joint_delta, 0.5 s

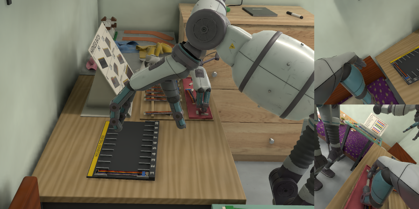R joints 82 63 -116 114 105 -27 -68, 401 -197 9, -1 6 -100, -7 100 6, 15, tips 25 33 133, 26 84 135, 9 54 93. L joints 22 55 -2 120 46 -80 26, 599 421 271, 0 0 -100, -100 0 0, 119, tips 21 14 152, 30 -130 154, 6 -130 154. Torso joints 544. Base. Camera 594 1237 697, -1 -91 -42, -100 0 3

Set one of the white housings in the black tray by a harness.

R500500500500500500500494t500503500i501495500m500500500 B500500500
